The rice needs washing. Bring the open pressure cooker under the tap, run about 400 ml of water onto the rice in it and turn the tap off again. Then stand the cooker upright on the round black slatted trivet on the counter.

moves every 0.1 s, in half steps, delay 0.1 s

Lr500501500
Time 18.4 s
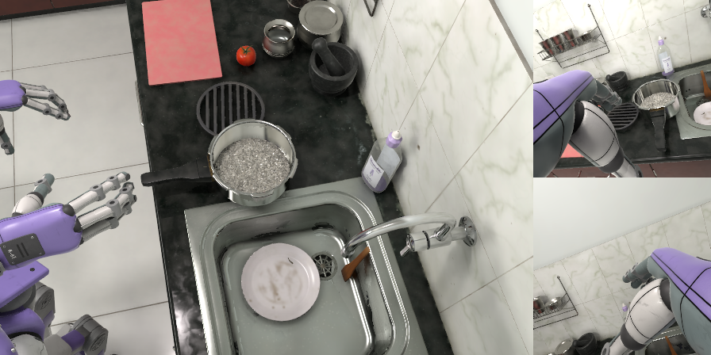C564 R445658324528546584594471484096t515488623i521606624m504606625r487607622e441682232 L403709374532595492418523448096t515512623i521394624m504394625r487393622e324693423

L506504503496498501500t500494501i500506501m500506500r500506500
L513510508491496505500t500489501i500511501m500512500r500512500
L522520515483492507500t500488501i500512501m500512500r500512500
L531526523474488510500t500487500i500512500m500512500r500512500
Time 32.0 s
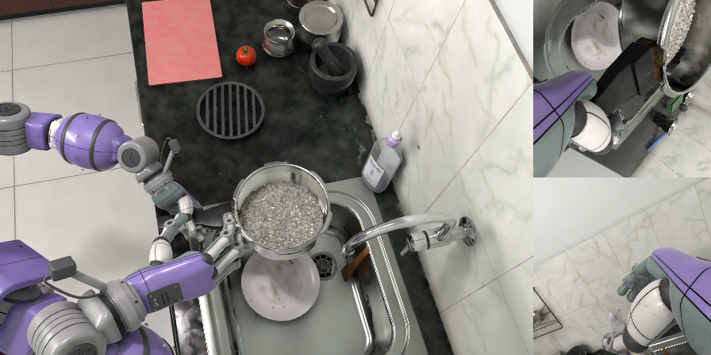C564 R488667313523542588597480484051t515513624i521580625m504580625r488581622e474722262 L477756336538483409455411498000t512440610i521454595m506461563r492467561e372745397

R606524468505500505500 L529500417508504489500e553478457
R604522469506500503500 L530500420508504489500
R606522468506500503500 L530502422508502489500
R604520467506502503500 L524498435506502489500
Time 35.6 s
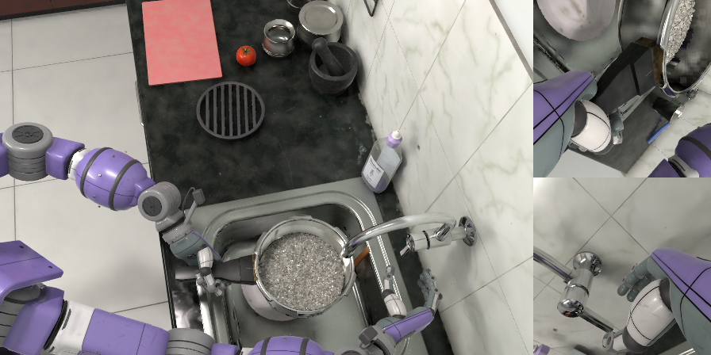C564 R575738316511521597599508487052t515513624i521580625m504580625r488581622e473742278 L486758311534484407458409500000t512440610i521454595m506461563r492467561e387739380

R498502528i500495500r500495500
R500506540500502500500t500505500i500495500m500495500r500495500
R499504544t500504500i500495500m500495500r500495500
R501504536t500504500i500495500m500495500r500495500
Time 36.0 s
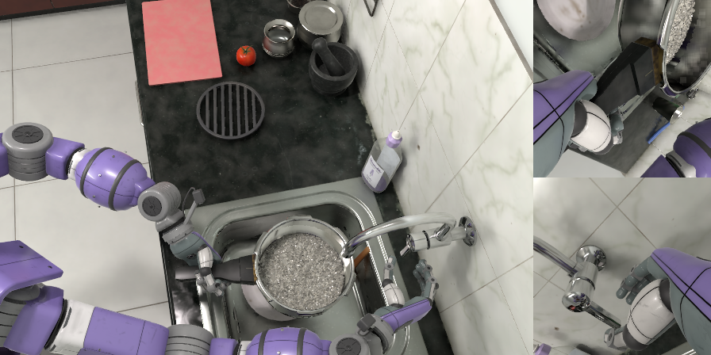C564 R576739323512521597599508486039t515519624i521574625m504574625r488574622e472744281 L486758311534484407458409500000t512440610i521454595m506461563r492467561e388739380

R500502528t500504500i500495500m500495500r500495500
R499500518t500504500i500495500m500495500r500495500
R499500510t500504500i500495500m500495500r500495500
Rt500504500i500495500m500495500r500495500
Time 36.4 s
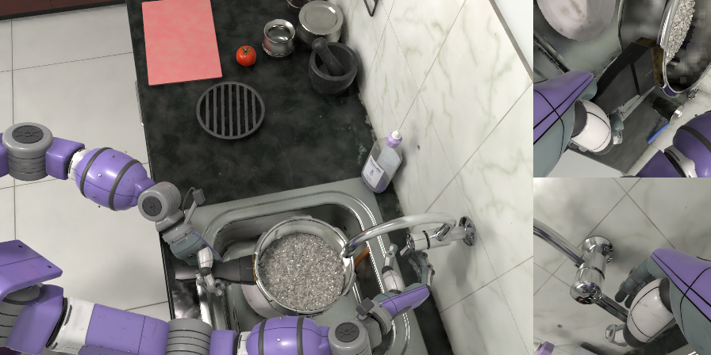C564 R576740327512521597599508486028t515524624i521567626m504567625r488568622e473745283 L486758311534484407458409500000t512440610i521454595m506461563r492467561e387739380

Rt500504500i500495500m500495500r500495500
Rt499504500i500494500m500495500r500495500
Rt499504500i500494500m500495500r500495500
Rt500505500i500494500m500495500r500495500
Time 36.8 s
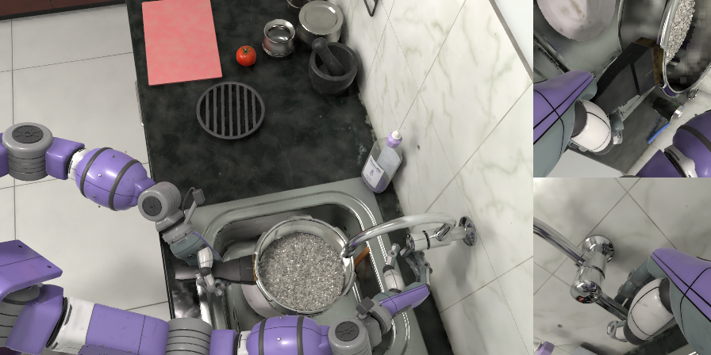C564 R576740327512521597599508486019t515528624i521561626m504562625r488562622e473745283 L486758311534484407458409500000t512440610i521454595m506461563r492467561e387739380

Rt500505500i500494500m500501500r500495500
Rt500505500i500499500m500501500r500494500
R496498501t500503499i500496499m500497499r500494500 L498492500
Rt502520493i499486494m500492497
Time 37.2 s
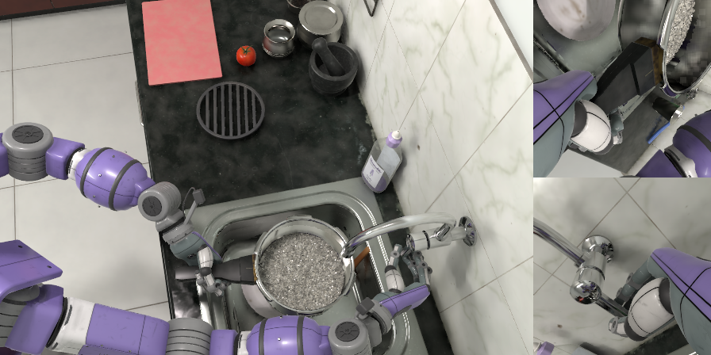C564 R576740327512521597599508486013t515533625i521559626m504562626r488555622e473745283 L486758311534484407458409500000t512440610i521454595m506461563r492467561e387739380

Rt504534484i498477489m500487495
Rt506540478i498473486m501485493
hold
Rr500499500
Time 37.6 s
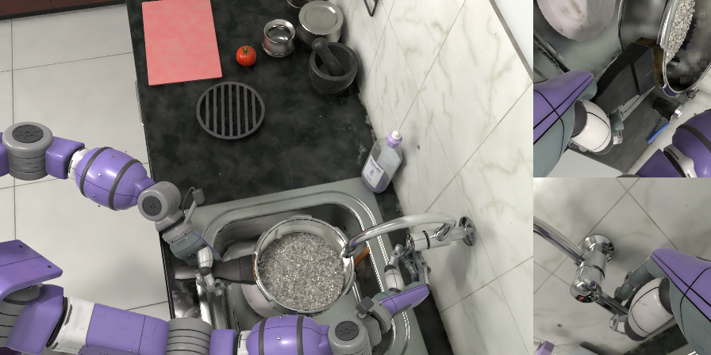C564 R576740328512521597599508486008t515535624i523557626m504560625r488553622e473745283 L486758311534484407458409500000t512440610i521454595m506461563r492467561e387739380

R499496494494500499500i497473486m500485493
R500494490484500498500
R500492484475502494500
R501490480469500493500
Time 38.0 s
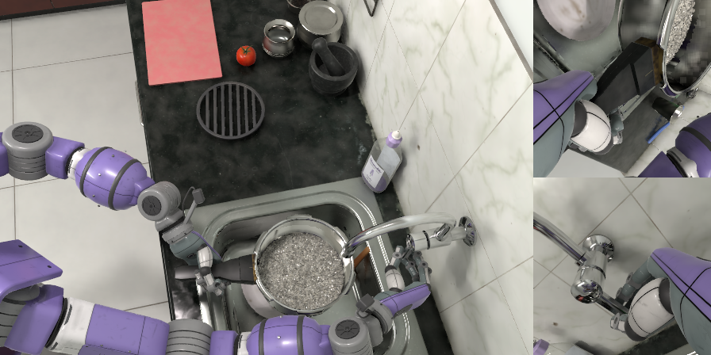C564 R576740326513530595599505485008t514535624i521557626m503560625r488552622e473743281 L486758311534484407458409500000t512440610i521454595m506461563r492467561e387739380

R503488478465500493500
R503486480465500493500
R501486480465500493500e506478487
R503484480465500493500
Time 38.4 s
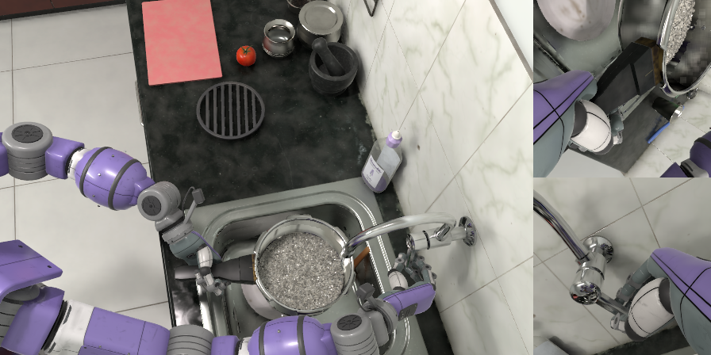C564 R577739323515549586599497485008t514535624i521557626m503560625r488552622e474739278 L486758311534484407458409500000t512440610i521454595m506461563r492467561e387739380

R502484484471500494500
R500484484475502492500 L500494498
R500488490484502496500
hold
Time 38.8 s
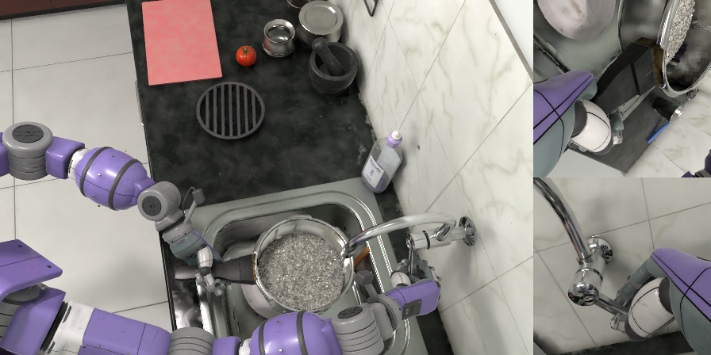C564 R578737320518565574598489486008t514535624i521557626m503560625r488552622e475735276 L486758311534484407458409500000t512440610i521454595m506461563r492467561e388739380

R499494496500500500500
hold
hold
hold
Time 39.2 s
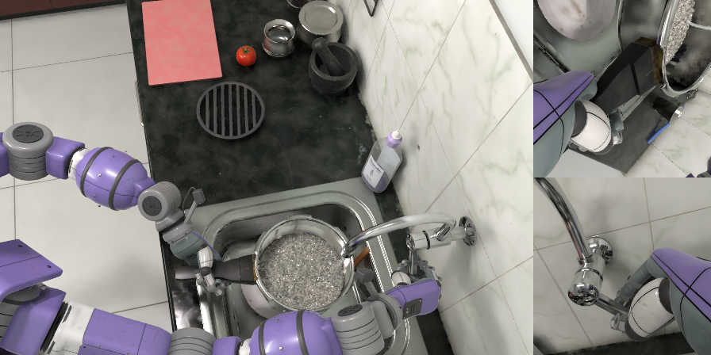C564 R578737320517566573598489486008t514535624i521557626m503560625r488552622e475735276 L486758311534484407459409500000t513440610i521454595m506461563r492467561e388739380

R499494494t506533485i498478490m501488495
Rt502513496i499491497m501495498
R499494494t500499500i499500500m500501500
R499492494i499501500r500502500
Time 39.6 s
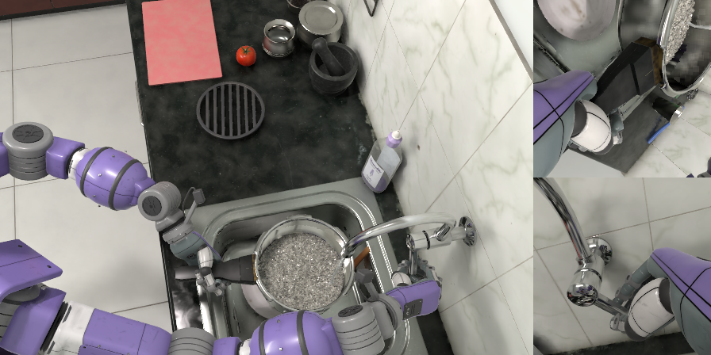C564 R578737320517566573598489486010t514534624i522557626m504561625r488552622e475734276 L486758311534484407459409500000t513440610i521454595m506461563r492467561e388739380

R498490490t500499500i500502500m499502500r500503500
R498488486t500499499i500502499m500502499r500504500
R496484483t500496499i500506499m500505499r500506500
R497482481t501493500i499509499m501507500r500512500
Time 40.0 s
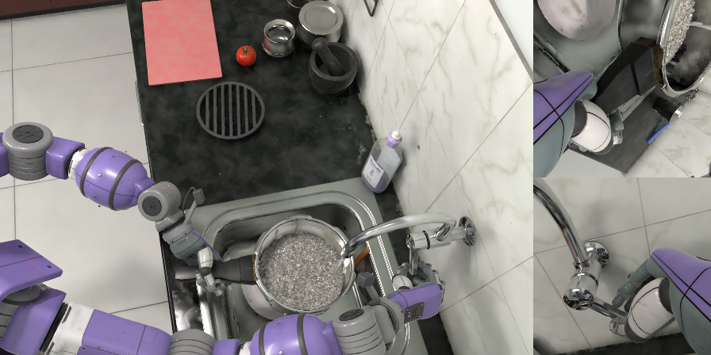C564 R578735317518565574598489486016t514531623i521561625m503564625r488556622e476733274 L486758311534484407459409500000t513440610i521454595m506461563r492467561e388739380

R498486484t501495501i500507500m501504501r500512500
R498488486i500503500m501500500
R497492491
Rm500499500
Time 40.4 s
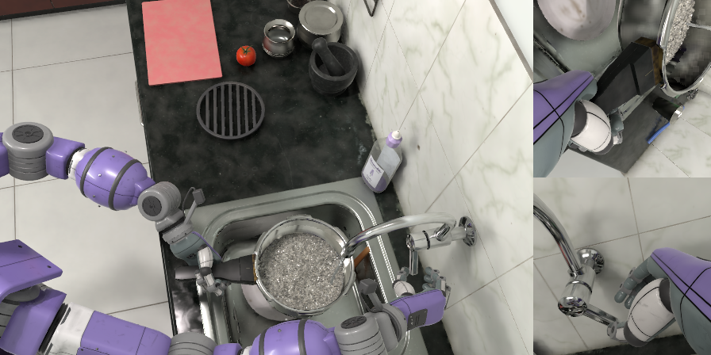C564 R578733314518565574598489486026t515526624i521568625m504568625r488568622e476732273 L486758311534484407459409500000t513440610i521454595m506461563r492467561e388739380

hold
hold
hold
Rt500504500i500497500m500496500r500496500
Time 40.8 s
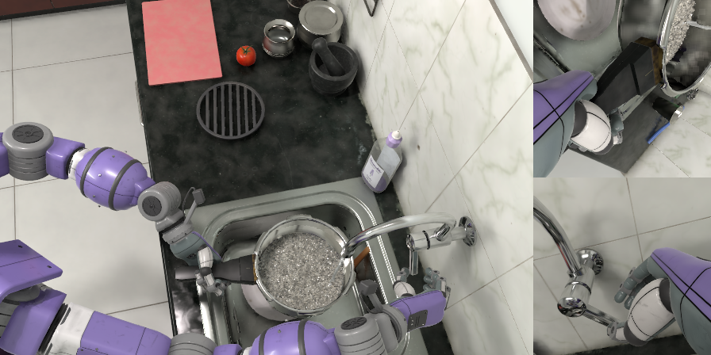C564 R578733314518565574598489486026t515526624i521568625m504568625r488568622e476732273 L486758311534484407459409500000t513440610i521454595m506461563r492467561e388739380

R498498502t500505500i500496500m500495500r500495500
R498500502t500505500i500496500m500495500r500495500
R498500502t500504500i500496500m500495500r500494500
R498500502t500504500i500496500m500495500r500495500
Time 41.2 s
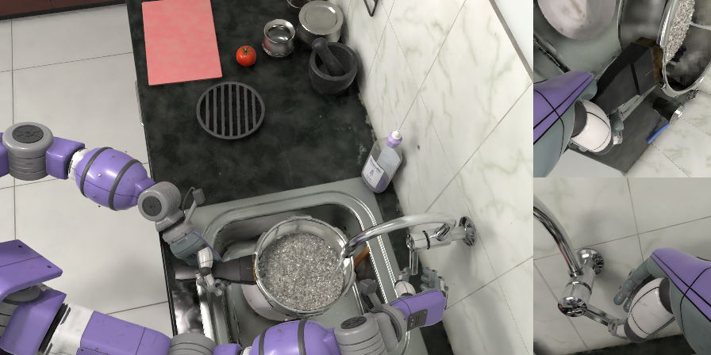C564 R578733314518565574598489486017t515531624i521564625m504562625r488563622e476732273 L486758311534484407459409500000t513440610i521454595m506461563r492467561e388739380

Rt500504500i500495500m500495500r500494500
Rt500504500i500495500m500494500r500494500
R498498500t500505500i500495500m500494500r500494500
Rt500505500i500495500m500494500r500494500
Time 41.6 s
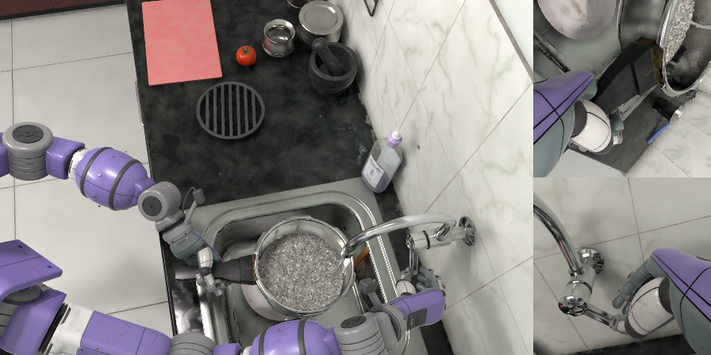C564 R578733315518565574598489486004t515536624i521557625m504555626r488555622e476732273 L486758311534484407459409500000t513440610i521454595m506461563r492467561e388739380

Rt500505500i500495500
Rt500505500i500495500
Rt501506498i499496499m500497499
Rt502520492i499488495m500494497
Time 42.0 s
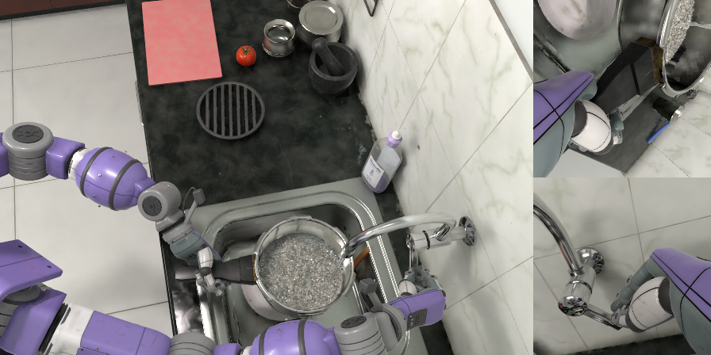C564 R578733315518565574598489486000t515541625i521553626m504551626r488551622e476732273 L486758311534484407459409500000t513440610i521454595m506461563r492467561e388739380

Rt504534482i498480490m501490494
Rt503524488i499485493m501493496
Rt502513494i499491496m500497498
Rt501503498i498497498m499499499
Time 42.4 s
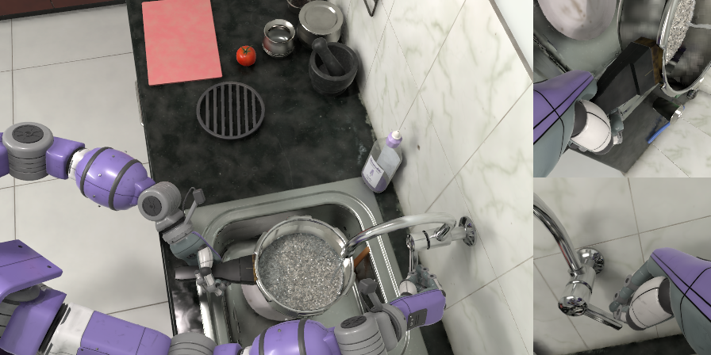C564 R578733315518565574598489486000t515548622i525550625m504549625r488551622e476732273 L486758311534484407459409500000t513440610i521454595m506461563r492467561e388739380

Rt500497500i497501500m499500500
hold
Rt500499500
hold
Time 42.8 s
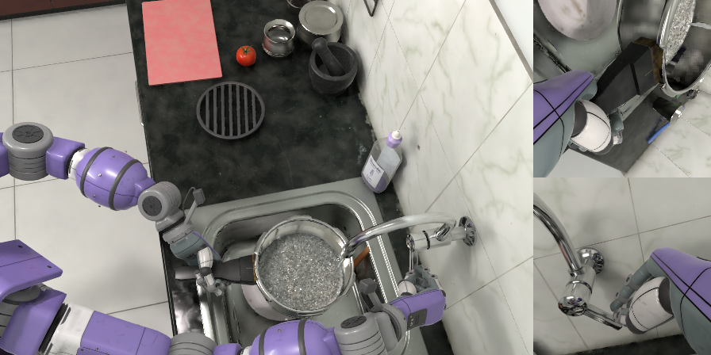C564 R578733315518565574598489486000t514544622i522553625m503550625r488551622e476732273 L486758311534484407459409500000t513440610i521454595m506461563r492467561e388739380

hold
hold
hold
hold
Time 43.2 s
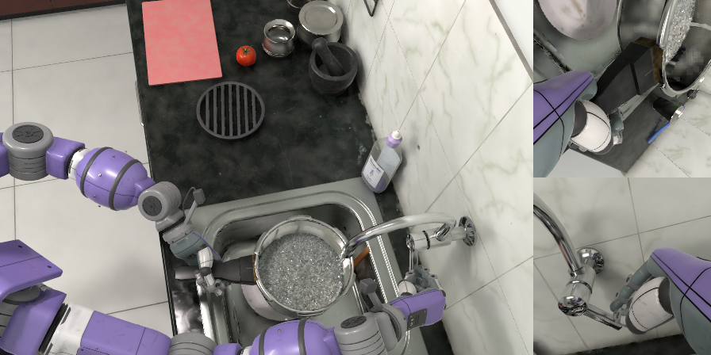C564 R578733315518565574598489486000t514544622i522553625m503550625r488551622e476732273 L486758311534484407459409500000t513440610i521454595m506461563r492467561e388739380

hold
hold
hold
hold
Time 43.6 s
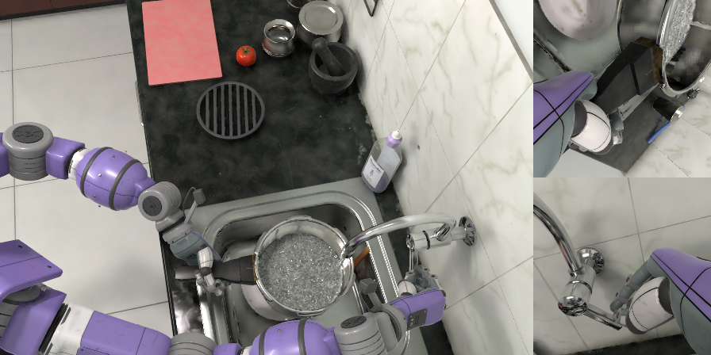C564 R578733315518565574598489486000t514544622i522553625m503550625r488551622e476732273 L486758311534484407459409500000t513440610i521454595m506461563r492467561e388739380

hold
hold
hold
hold
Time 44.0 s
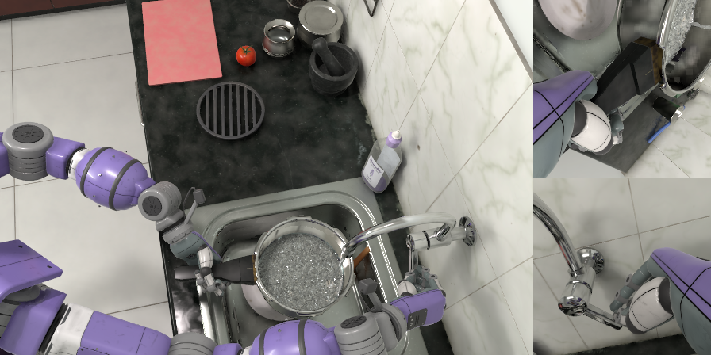C564 R578733315518565574598489486000t514544622i522553625m503550625r488551622e476732273 L486758311534484407459409500000t513440610i521454595m506461563r492467561e388739380

hold
hold
hold
hold
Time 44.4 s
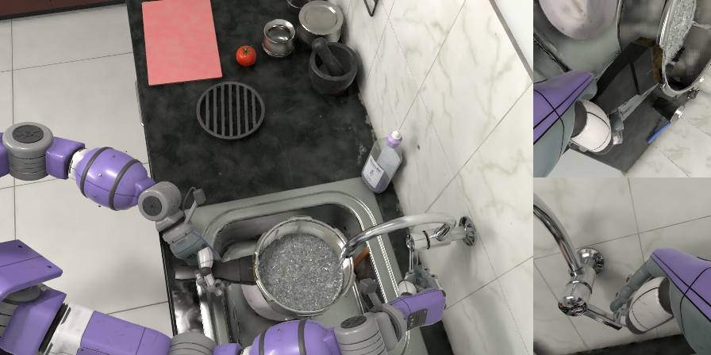C564 R578733315518565574598489486000t514544622i522553625m503550625r488551622e476732273 L486758311534484407459409500000t513440610i521454595m506461563r492467561e388739380

hold
hold
hold
hold
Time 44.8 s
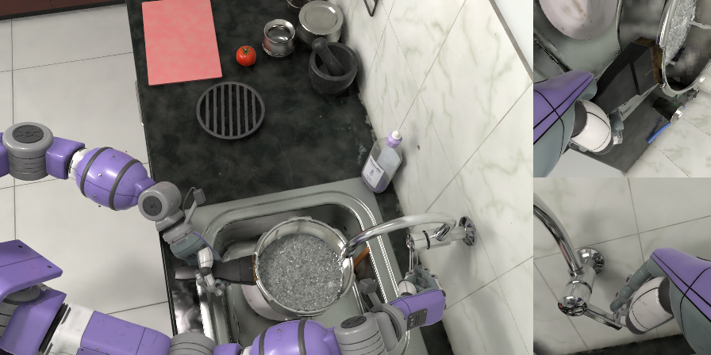C564 R578733315518565574598489486000t514544622i522553625m503550625r488551622e476732273 L486758311534484407459409501000t513440610i521454595m506461563r492467561e388739380

hold
Rm501500500
hold
hold
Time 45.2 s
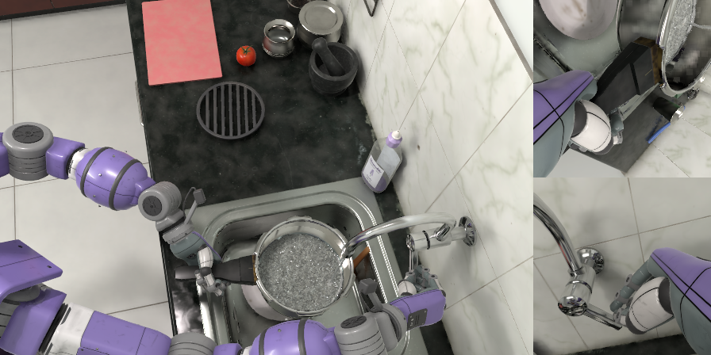C564 R578733315518565574598489486000t514544622i522553625m504550625r488551622e476732273 L486758311534484407460409501000t513440610i521454595m506461563r492467561e388739380

hold
hold
hold
hold
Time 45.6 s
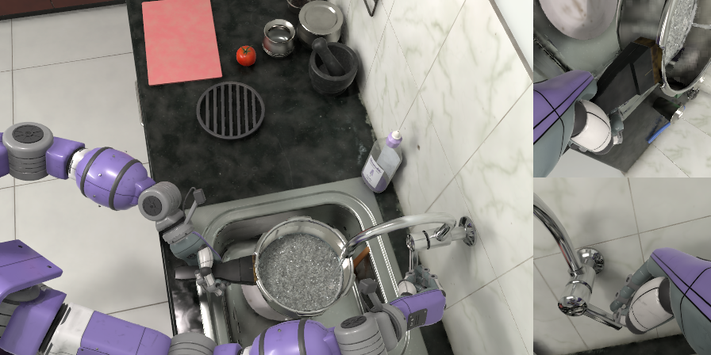C564 R578733315518565574598489486000t514544622i522553625m504550625r488551622e476732273 L486758311534484407460409501000t513440610i521454595m506461563r492467561e388739380

hold
hold
hold
hold
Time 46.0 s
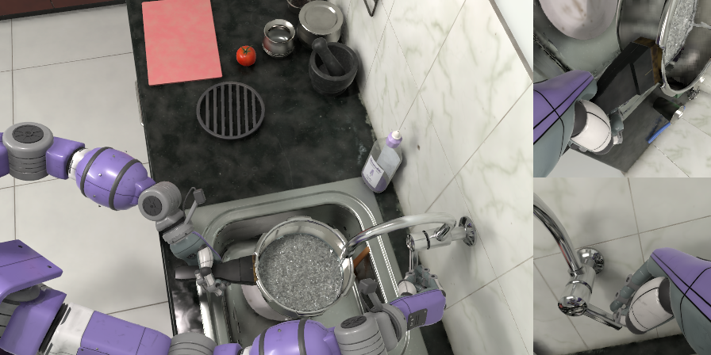C564 R578733315518565574598489486000t514544622i522553625m504550625r488551622e476732273 L486758311534484407460408501000t513440610i521454595m506461563r492467561e388739380

hold
Rm499500500
hold
hold
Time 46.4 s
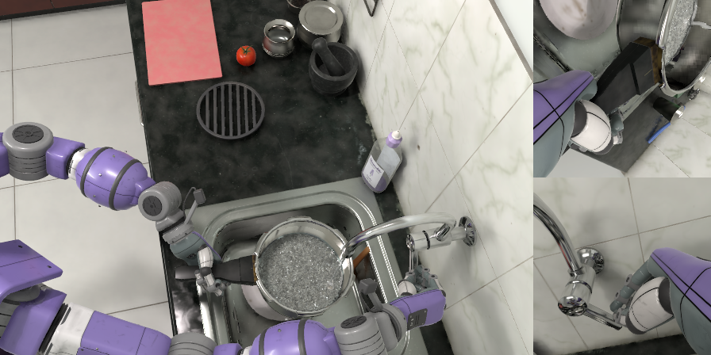C564 R578733315518565574598489486000t514544622i522553625m504550625r488551622e476732273 L486758311534484407460408501000t513440610i521454595m506461563r492467561e388739380

Rt501500500
hold
hold
Rm501500500
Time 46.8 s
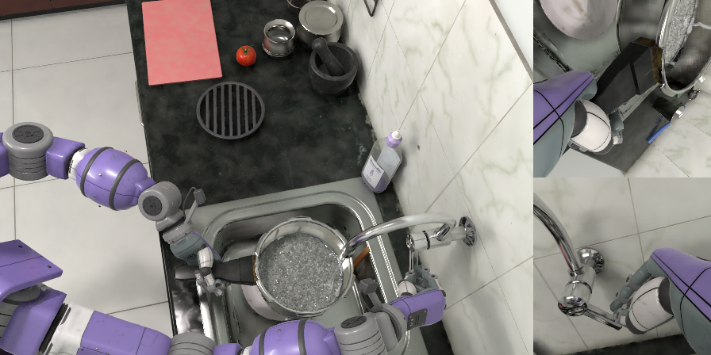C564 R578733315518565574598489486000t514544622i522553625m503550625r488551622e476732273 L486758311534484407460408501000t513440610i521454595m506461563r492467561e388739380

hold
hold
Rm500499500
hold
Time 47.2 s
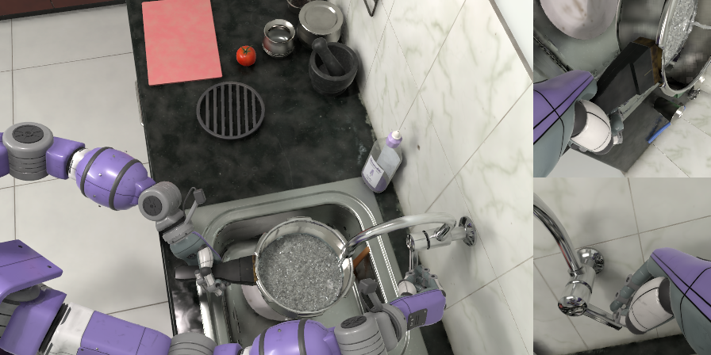C564 R578733315518565574598489486000t515544623i522553625m504550625r488551622e476732273 L486758311535484407460408501000t513440610i521454595m506461563r492467561e388739380

hold
hold
hold
hold
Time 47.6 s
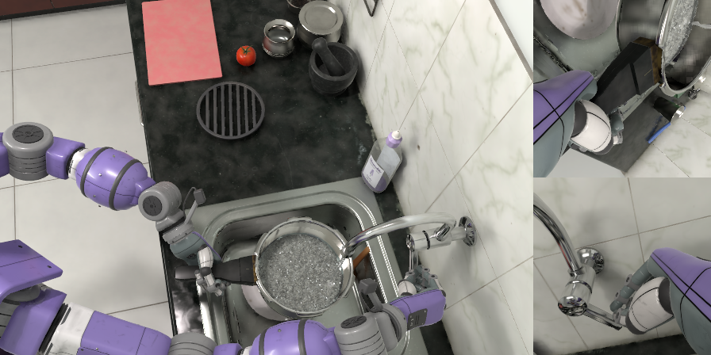C564 R578733315518565574598489486000t515544623i522553625m504549625r488551622e476732273 L486758311535484407460408501000t513440610i521454595m506461563r492467561e388739380

hold
hold
hold
hold
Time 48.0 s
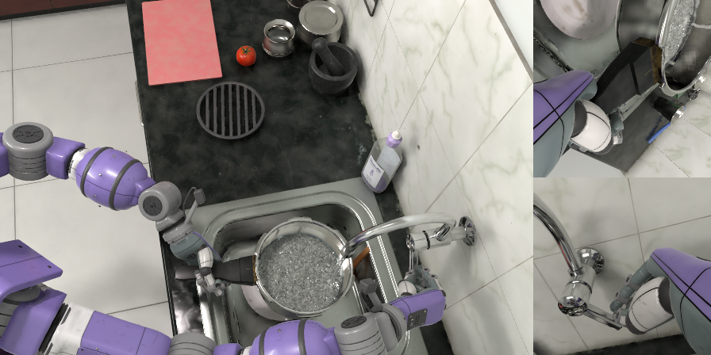C564 R578733315518565574598489486000t515544623i522553625m504549625r488551622e476732273 L486758311535484407460408501000t513440610i521454595m506461564r492467561e388739380

hold
R497508508514500502500
R496518514525500506500
R496524516533500507500
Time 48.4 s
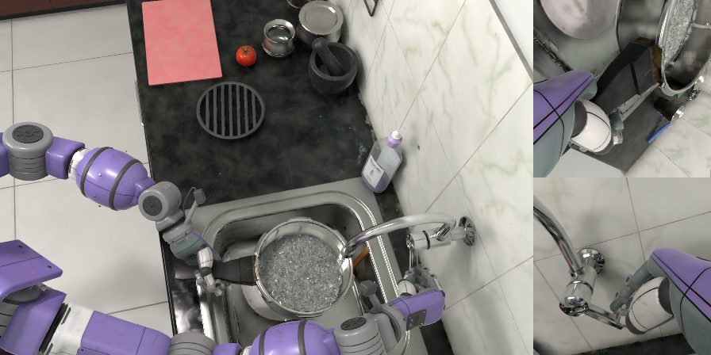C564 R578734316517561577599491486000t515544622i522553625m504549625r488551622e475733274 L486758311535484407460408501000t513440610i521454595m506461564r492467561e388739380

R496522514535500507500
R494520515535500507500t501507497i499495498m500498498e492534523
R493516517535500507500t502513495i499491497m500496498
R493514519535500507500t501504499i499496499m500498499
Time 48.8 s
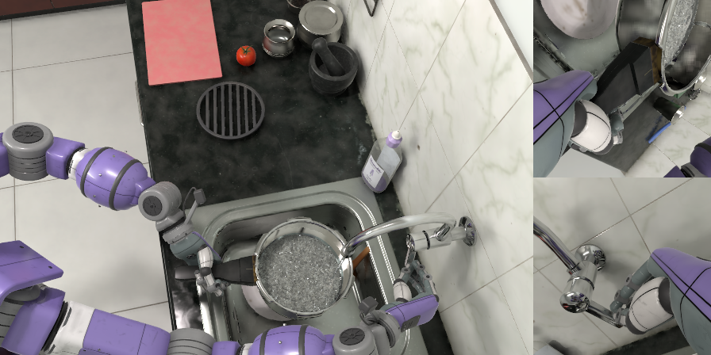C564 R577738319514541590599500484000t514545622i522552625m504549625r488551622e474739277 L486758311535484407460408501000t513440610i521454595m506461564r492468561e388739380

R495514519535500507500t500498501i499499500m501500500
R495510517529500506500m501500500
R494508515525500506500t500498500
Rm500499500
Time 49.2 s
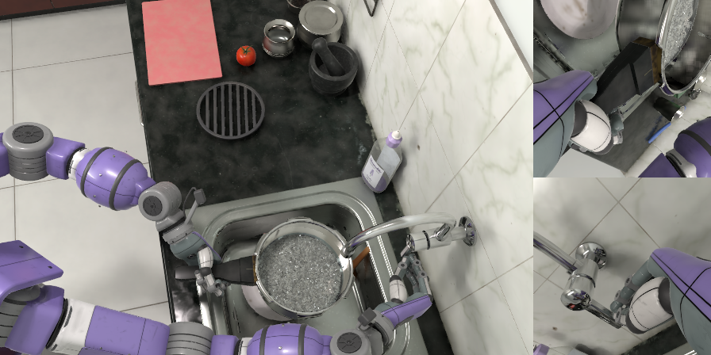C564 R576740323512520597599509486000t514545622i522553626m504550625r488551622e473744281 L486758311535484407460408501000t513440610i521454595m506461564r492468561e388739380

R495500505506500501500t501505498i500495498m500497499
R497498506t503520490i499486493m500492496
Rt506532479i498478488m501488493
Rt506533478i497479488
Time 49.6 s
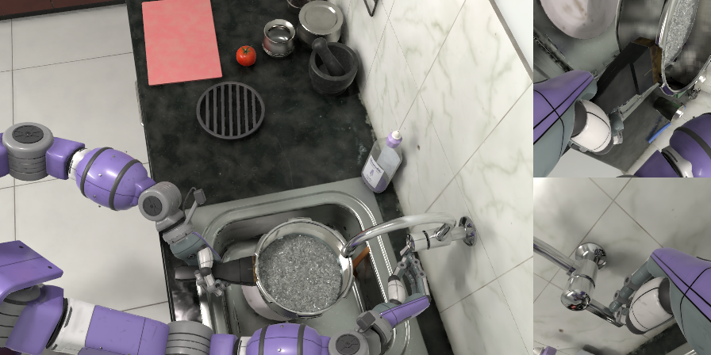C564 R576740323513515598598511486000t515548621i524551625m504549625r488551622e472746282 L486758311534484407460408501000t513440610i521454595m506461564r492468561e388739380

Rt504521486i497484492m501492495
Rt503512492i501489495m502495497
Rt503504496i503493498m502497498
Rt501496500i503497500m502497500r500496500
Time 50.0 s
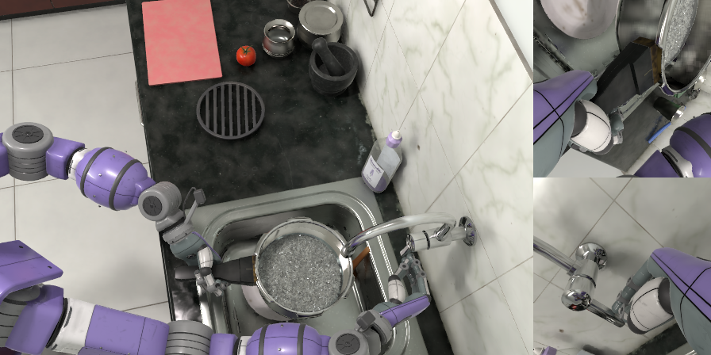C564 R576741323513515598598511486000t514553617i525550624m503549624r488551622e472745282 L486758311535484407460408501000t513440610i521454595m506461564r492468561e388739380

Rt499488503i499503502m501501501r500500499
Rt498490503
hold
Rt498493502i500503501r500501501
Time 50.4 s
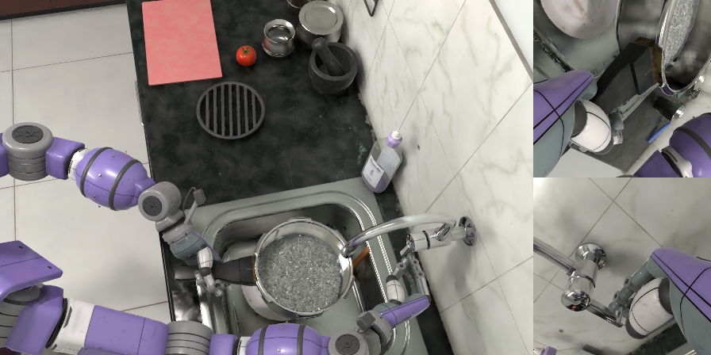C564 R576740323513515598598511486000t515548618i524552626m504547624r488550621e472746282 L486758311534484407460408501000t513440610i521454595m506461564r492468561e388739380

hold
hold
hold
Ri500499500
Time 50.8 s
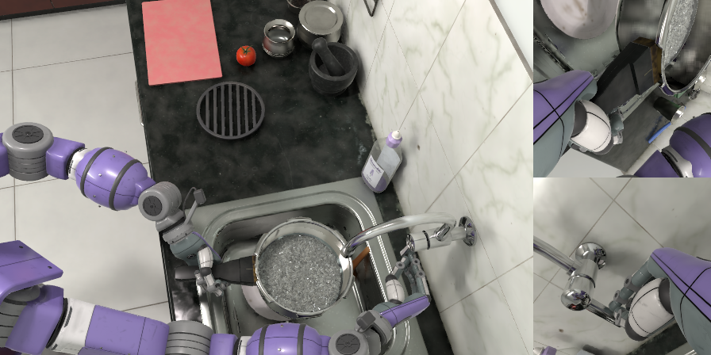C564 R576740323512515598598511486000t515545619i524554627m504547624r488551622e472745282 L486758311534484407460408501000t513440610i521454595m506461564r492468561e388739380

Ri499499500
Ri499498499
Ri499498499m500502501
Ri499498499
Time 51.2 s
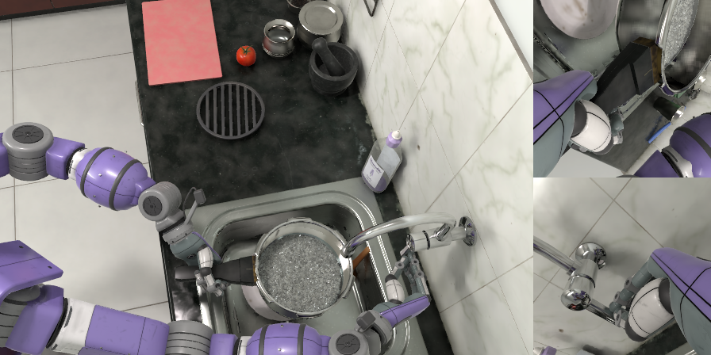C564 R576740323512515598598511486000t515544619i523553626m504547624r488551622e472745282 L486758311534484407460408501000t513440610i521454595m506461563r492468561e388739380

hold
hold
hold
hold
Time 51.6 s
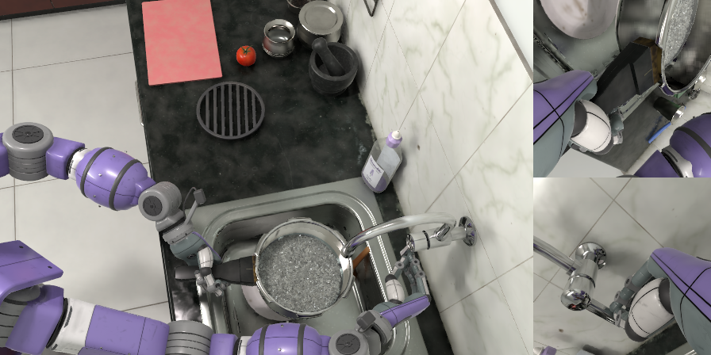C564 R576740323512515598598511486000t515544619i522552626m504547624r488551622e472745282 L486758311534484407460408501000t513440610i521454595m506461563r492468561e388739380

Ri499498499
hold
hold
Ri500498499
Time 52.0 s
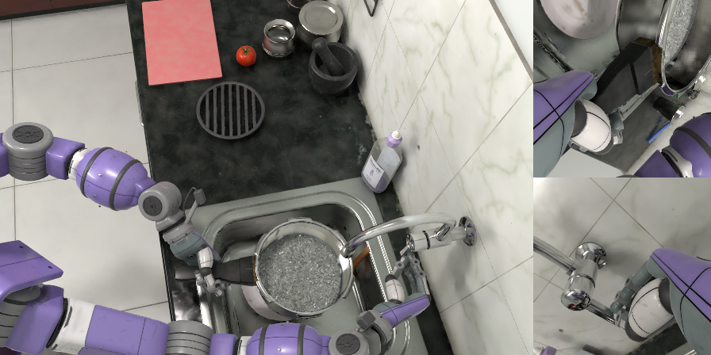C564 R576740323512515598598511486000t515543619i521552626m504547624r488551622e472745282 L486758311534484407460408501000t513440610i521454595m506461564r492468561e388739380

R496496497498500500500t497494502i500501500m500505502r500504500 L497492508
R494492485496500499500t497481504i501514502m499515503r499513501 L490490523507498479500
R489484468494500499500t497467503i501525501m499533503r500524501 L483488544507494479500
R483476451494500497500t500468501i499526500m500532500r500526500 L476486565508488477500
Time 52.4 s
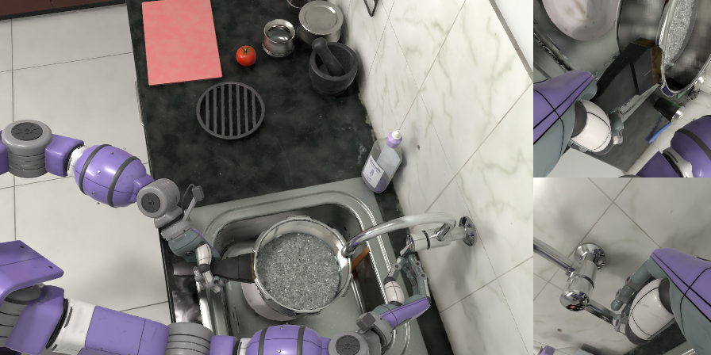C564 R576739320512517598598510486022t512526623i522564627m503563627r487563623e472745280 L484758315536484408460408500000t513440610i521454595m506461563r493468561e385739384

R474472443494500497500t501479500i499521498m501521498r501518499 L472482581508486477500e454494574
R464470444494500499500m501509498r500512499e481514463 L469480586508486475500e449492571
R457468447t501498500r500507499e479518464 L468480588508486475500e446496565
R455468451t501501501e477520468 L466482588508486475500e440504560
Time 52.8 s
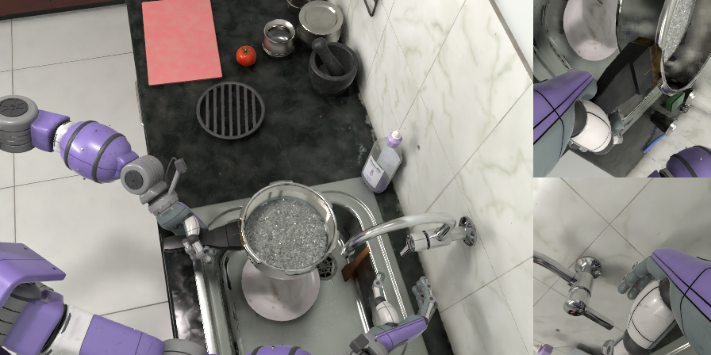C564 R570735310513521597598509485064t513506623i521585625m504585625r487583622e469747274 L479756330543483411458409496000t513440610i521454595m506461563r493468561e378737395

R460472459 L468484588508486477500e441504554
R468478471t501501501 L468484588510486477500e440506548
R478488483 L470486591510488477500e441508542
Rt501501500 L474490591509488479500e444512534
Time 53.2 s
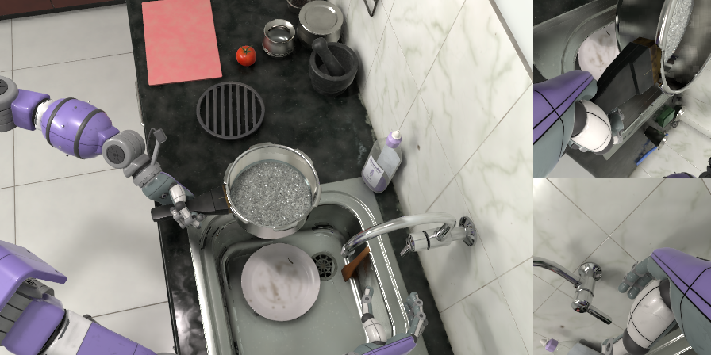C564 R563730302513521597598509485063t514507624i521585625m504585625r487586621e465750268 L472755351552482417456411492000t513440610i521454595m506461563r493468561e363737408

R496498497 L476494591509486481500e449514527
L476496589511486481500e448514522
L474494589511486481500e451514519
L476492589511486481500e453514517
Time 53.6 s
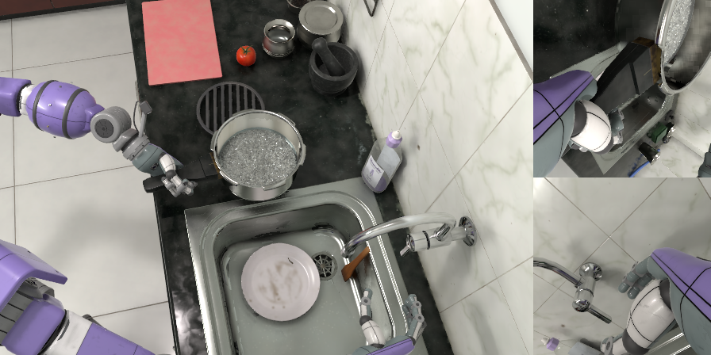C564 R563730302513521597598509485062t515508624i521585625m504585625r487586621e465750267 L468756368559481422457411488000t513440610i521454595m506461564r493468561e355737413

L477494587513488482500e455514513
L476494589513488482500e458514512
L476494589513486482500e460514508
L477494587513486484500e465514507
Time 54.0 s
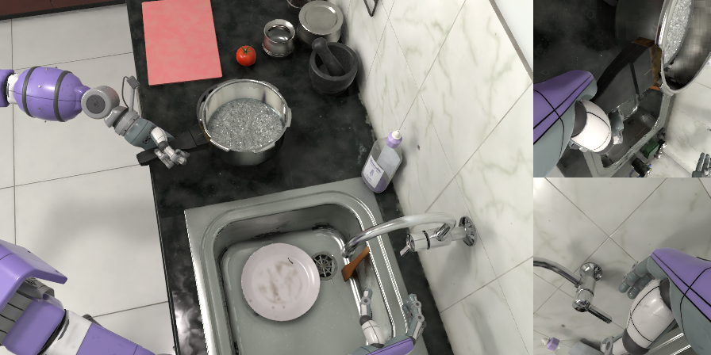C564 R563730302513521597598509485062t515508624i521585625m504585625r487586621e465750268 L463756387566480428457411485000t513440610i521454595m506461564r493468561e346738416

L478496580515488484500e469516503
L480500568515490484500e475518502
L487508549515494484500e484522496
L492518529517496484500e493526493
